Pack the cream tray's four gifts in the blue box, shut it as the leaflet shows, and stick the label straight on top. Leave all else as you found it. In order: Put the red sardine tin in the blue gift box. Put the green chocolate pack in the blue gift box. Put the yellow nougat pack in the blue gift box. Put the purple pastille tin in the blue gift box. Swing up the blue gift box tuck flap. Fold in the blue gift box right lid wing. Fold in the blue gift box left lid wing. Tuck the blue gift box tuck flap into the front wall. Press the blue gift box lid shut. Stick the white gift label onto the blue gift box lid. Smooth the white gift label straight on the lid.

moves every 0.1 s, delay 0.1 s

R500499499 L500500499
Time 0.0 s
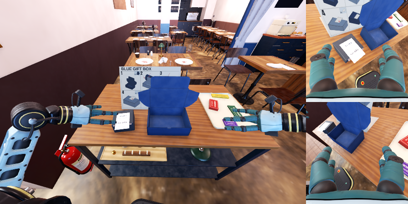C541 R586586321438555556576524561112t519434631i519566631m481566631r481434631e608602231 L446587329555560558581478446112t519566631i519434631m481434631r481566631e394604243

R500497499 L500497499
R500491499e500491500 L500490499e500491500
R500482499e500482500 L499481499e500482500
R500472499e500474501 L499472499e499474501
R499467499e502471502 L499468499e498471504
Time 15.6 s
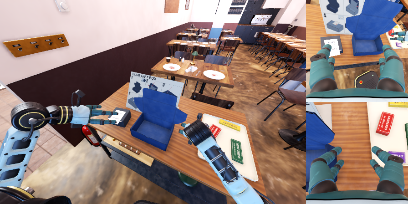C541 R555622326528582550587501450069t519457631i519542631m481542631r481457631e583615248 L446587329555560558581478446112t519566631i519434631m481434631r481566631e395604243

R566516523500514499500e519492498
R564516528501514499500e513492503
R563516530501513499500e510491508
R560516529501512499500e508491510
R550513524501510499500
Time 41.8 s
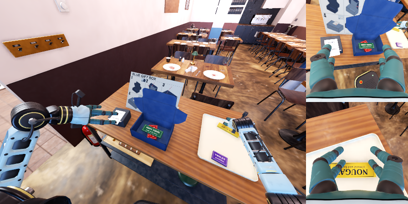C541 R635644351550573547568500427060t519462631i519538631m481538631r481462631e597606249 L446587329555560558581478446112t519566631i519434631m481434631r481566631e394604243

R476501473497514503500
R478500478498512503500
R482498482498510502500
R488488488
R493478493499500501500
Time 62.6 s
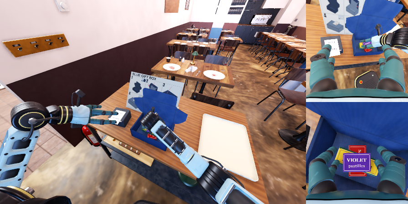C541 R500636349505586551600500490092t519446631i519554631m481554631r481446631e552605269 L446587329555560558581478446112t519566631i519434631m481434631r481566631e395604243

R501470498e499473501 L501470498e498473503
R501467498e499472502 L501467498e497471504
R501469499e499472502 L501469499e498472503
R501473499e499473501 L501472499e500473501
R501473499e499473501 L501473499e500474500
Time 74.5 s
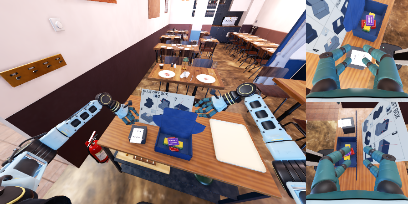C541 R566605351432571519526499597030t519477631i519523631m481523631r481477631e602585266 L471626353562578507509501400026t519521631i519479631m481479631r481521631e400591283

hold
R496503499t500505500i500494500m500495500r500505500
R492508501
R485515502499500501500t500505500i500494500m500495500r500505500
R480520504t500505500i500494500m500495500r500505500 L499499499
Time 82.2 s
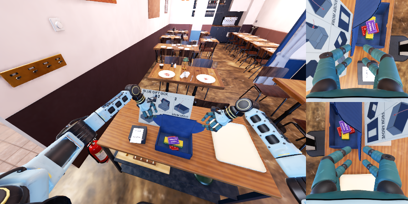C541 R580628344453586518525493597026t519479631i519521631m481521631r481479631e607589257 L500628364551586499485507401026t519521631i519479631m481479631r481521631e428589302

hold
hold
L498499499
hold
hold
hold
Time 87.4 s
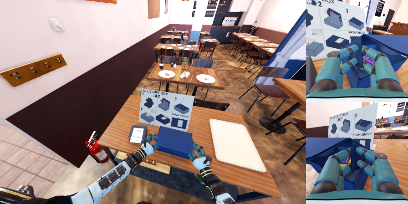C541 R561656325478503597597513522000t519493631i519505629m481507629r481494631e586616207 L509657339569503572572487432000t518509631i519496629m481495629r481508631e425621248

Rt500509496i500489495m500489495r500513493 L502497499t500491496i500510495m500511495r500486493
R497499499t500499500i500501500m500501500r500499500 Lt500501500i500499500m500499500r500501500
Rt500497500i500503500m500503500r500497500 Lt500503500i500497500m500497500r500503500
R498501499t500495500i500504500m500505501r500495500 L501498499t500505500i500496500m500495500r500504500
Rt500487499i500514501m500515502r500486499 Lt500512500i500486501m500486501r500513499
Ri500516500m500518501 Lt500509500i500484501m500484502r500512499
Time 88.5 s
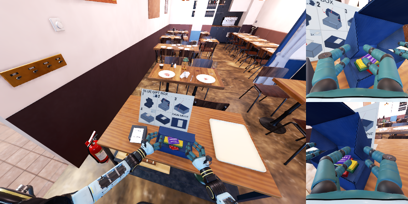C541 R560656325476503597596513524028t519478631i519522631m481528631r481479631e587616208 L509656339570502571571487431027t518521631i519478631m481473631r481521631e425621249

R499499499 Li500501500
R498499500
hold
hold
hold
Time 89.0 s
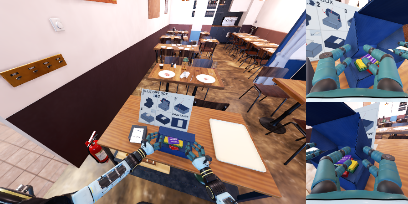C541 R560656325476503597596513524027t519478631i519521631m481521631r481479631e587616208 L509656339570502571571487430026t518521631i519479631m481479631r481521631e425621249

R499499493 L496499493t500495500i500505500m500504500r500494500
R499497486 L492497486500500502500
R505494477498500500500 L484491481501503509500t500495500i500505500m500505500r500494500
R514491472495500501500 L477484480501506518500t500495500i500505500m500504500r500494500
R528487476489499502500 L473479486502509527500t500495500i500505500m500504500r500494500
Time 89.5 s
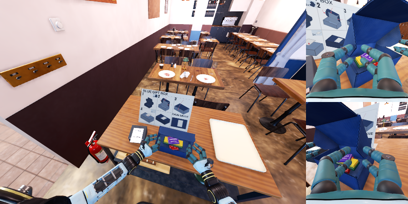C541 R561655320476504597596514524027t519478631i519521631m481521631r481479631e587615204 L506655335571506570570491429016t518516631i519484631m481483631r481515631e421620246

R539483487484499502500 L474476494502512533500t500495500i500505500m500504500
R539481507477499503500 L478474499502513536500t500496500i500504500m500504500
R533480525473499503500 L481473501502513537500i500503500m500504500e451454550
R523480540470498504500 L485473499502513537500t500496498i500506498m500505498r500493497
R518479547469498504500e548466562 L488472497502512538500t500499500i500501500m500502500r500499500
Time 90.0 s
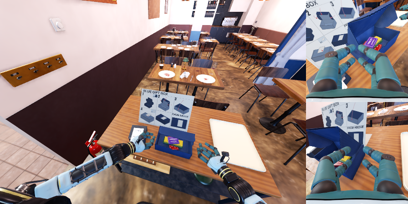C541 R576648323473535590595526519027t519478631i519521631m481521631r481479631e607600205 L496644332569544557550528418002t518509631i519491631m481489631r481509631e396603259

R516480549468499503500 L493470493501512538500
R515481549467499503500 L498468490501513538500
R507481548467499503500 L503467488501514538500t500501500
R494482546469498504500 L507467487501514538500r500501500
R475485538473498503500 L514467486501513538500
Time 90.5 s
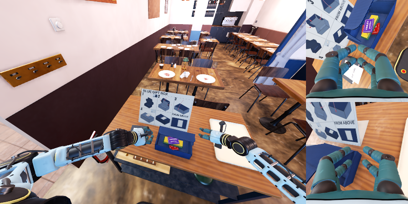C541 R580643342469568567593536506027t519478631i519521631m481521631r481479631e616592229 L494633329548573549517547413002t518509631i519491631m481490631r481509631e395594273

R460490530477498502500 L524469484501513537500
R451495520483498501500 L540474483501511531500
R447499514487499501500 L554481483501508524500e588502544
R447501510489500501500 L563488484501505516500
R448501509490500501500 L564493485501503510500
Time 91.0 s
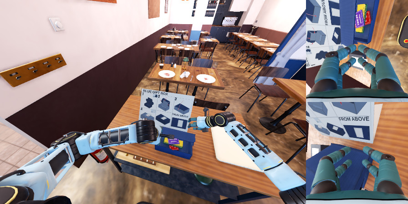C541 R563640352465583543592540497027t519478631i519521631m481521631r481479631e605596253 L508623322518587545481548414003t518510631i519491631m481490631r481510631e421597293

R457500507492500501500 L553496488500502505500
R467500505495500500500 L539497491500501502500
R481500502497500500500 L521498494
hold
L502499498
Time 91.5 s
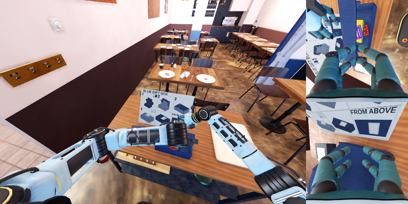C541 R548641355464587535591540493027t519478631i519521631m481521631r481479631e594597264 L527622318513589545476547415003t518510631i519491631m481490631r481510631e447596298

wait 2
R499499499
hold
R497500500 L499501500
R494501500 L499504503
R489503501e495499506 L500508507
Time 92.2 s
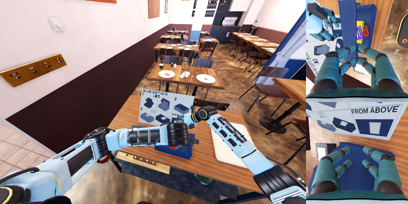C541 R547641355464587535591540493027t519478631i519521631m481521631r481479631e594597264 L527622318513588545476547415003t518510631i519491631m481490631r481510631e447596298

R483506502 L501513512502501500500
R480507502 L501517511504501499500
R480506500 L500519508508501498500
R483504498 L499520502513500496500
R487502497 L498523497520500494500e486508493
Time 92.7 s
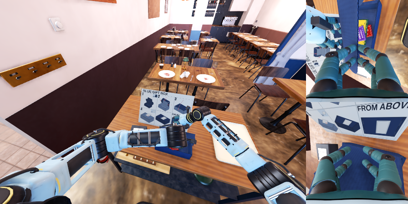C541 R540644356464587535591540493027t519478631i519521631m481521631r481479631e591597266 L528629323514586550476552418003t518510631i519491631m481490631r481510631e445597297

R491502497 L498527496526500492500e485510491
R493503497 L498530498530500491500
R494504496 L499532500531500491500
R495504495 L500533503530500491500t501499500
R496505494 L501532506527501492500
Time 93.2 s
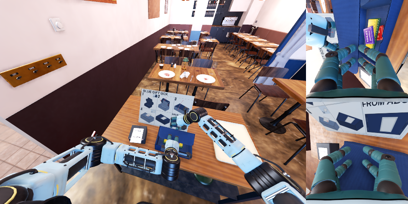C541 R537645355464587535591540493027t519478631i519521631m481522631r481479631e589598267 L527640323522558579484582444004t518511631i519491631m481490631r481511631e440602294

R496506494 L503531509521501494500r500498499
R495508492 L503529511508501498500t500497500r500497499e509505495
R495513489 L503527510492500502500i500498501e506500501
R495517487 L501525504480500505500t500496499r500496498e502497504
R495520487m500498500 L498524496476500506500t500498499m500499501r500498499e500498502
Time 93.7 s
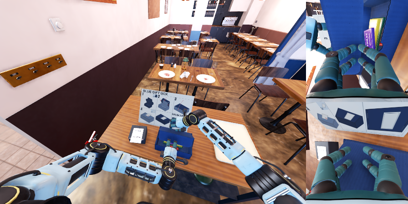C541 R536647353465587535591540494027t519478631i519521631m481521631r481479631e589599266 L529653327525544586487590458001t519509632i519492630m481492630r481510631e442606289

R495518490m500500501 L496519490479500506500t500500499i500496502r500500501e499499501
R495516492 L496513489484500504500t500501500m500497502r500501501e499499500
R496511495 L496507492490500503500m500496502
Li500494503m500495502
Rm500502502 L498500499
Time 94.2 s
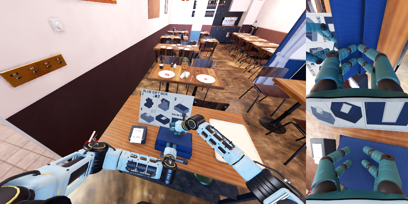C541 R535653350465587535591540494027t519478631i519521631m481519630r481479631e589602263 L527660323522566572481576437000t519509631i519493630m481493630r481509631e441606290

L499499501499499500500m500494502
Rm500503502 L499499501i500493502
Lm500494502
Rm500504502 L496496500t500512500i500480501m500482501r500511500
R497504498 L490491498t500515500i500474501m500475501r500515500
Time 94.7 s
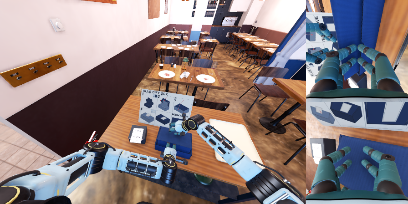C541 R535653350465587535591540494027t519478631i519521631m481519631r481479631e589602263 L527661322521566572481575436002t519509631i519492631m481491631r481510631e441606290

R497506498 L477486495502499500500i500473500m500474500
R497508497m500505502 L462483494505498499500i500478500m500479500
R497509497m500507502 L448486496510496498500i500483499m500485499e456494498
R498507497 L440492499514494497500i500499500m500501500e453494494
R499506498m500507502 L436498503518493497500i500509500m500509500e455494490
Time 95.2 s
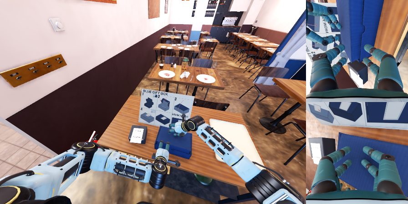C541 R535655349464587534591540493027t519478631i519521631m481519631r481479631e589602262 L514655320521561577484579441044t519524631i519463631m481464631r481524631e431605289

R500506498 L436502506520492497500i500512501m500511501e458494487
R500507498 L436505506520492497500i500509500m500508500e462494485
R500507499m500507501 L436508507520492496500e466494484
R500507499 L437513507519493497500e471495484
R500507499 L439519508517494497500e478496485
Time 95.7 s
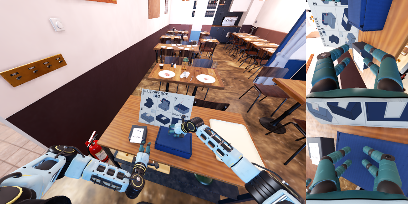C541 R535657349464587535591540493027t519478631i519521631m481520631r481479631e589603262 L487656323514536592494593464033t519524631i519475631m481475631r481524631e413602284

R501507499 L448521507513495498500e486499488
L461520506509496498500
R501504499 L476514503
Rm500507501 L489508501502499500500
hold
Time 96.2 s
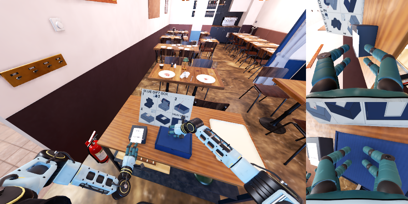C541 R535659349464587535591540493027t519478631i519521631m481520631r481479631e589603262 L469664326510521597498598479032t519524631i519475631m481476631r481524631e407602279

hold
Rm500508502
hold
hold
Rm500509502
L501500500
Rm500509503
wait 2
Rm500510502
Rm500510502
L501500500t500495500i500505500m500505500r500494500
L501501503
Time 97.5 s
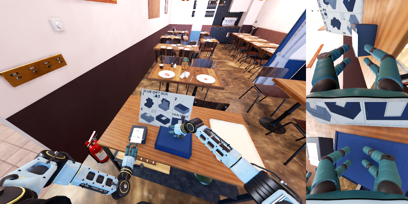C541 R535659349464587535591540493027t519478631i519521631m481520631r481479631e589603262 L468664326510521597498598479032t519524631i519475631m481476631r481524631e407602279

L501502508t500495500i500505500m500505500
L502503514t500495500i500505500m500505500r500494500
Rm500511502 L502503518t500495500i500505500m500505500r500494500
L502502520t500495500i500505500m500505500r500494500
L502501518t500495500i500505500m500505500r500494500
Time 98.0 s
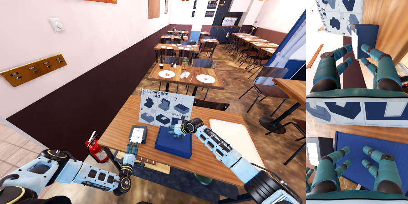C541 R535659349464587535591540493027t519478631i519521631m481520631r481479631e589603262 L469665330510521597498598479017t519516631i519482631m481483631r481516631e408602280

L502500514500500500500t500495500i500505500m500505500r500494500
L502500510t500495500i500505500m500505500r500494500
Lt500495500i500505500m500505500r500494500
Rm500511502 Lt500495500i500505500m500505500r500495500
L500499500t500495500i500505500m500505500
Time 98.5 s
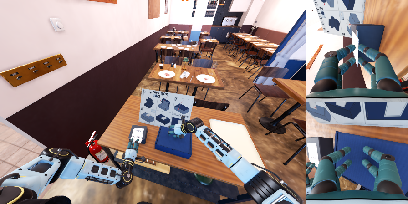C541 R535659349464587535591540493027t519478631i519521631m481520631r481479631e589603262 L470666336510521597498598479003t519509631i519490631m481490631r481508631e409602281

Li500505500m500501500
Lt500498498i500504498m500504498r500495497
R501502499 Lt500497498i500505497m500505497r500493497
R501500499m500512502 L500496501497500500500r500494497
R501496499 L500490501493500501500r500495498
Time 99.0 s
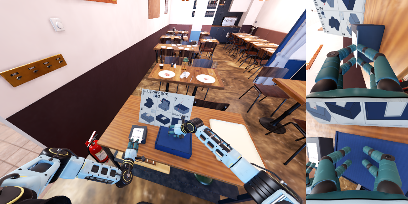C541 R535659349464587535591540493027t519478631i519521631m481521631r481479631e589603262 L469666336510521597498598479000t519506631i519492631m481492631r481505631e409602281

R502491499 L500480503489500501500e484480508
R504486499 L501472504486500502500
R509485500m500503501 L501463507488500501500
R513486500m500493499 L504459508492500501500
R516490501m500491498 L515460507497501500500
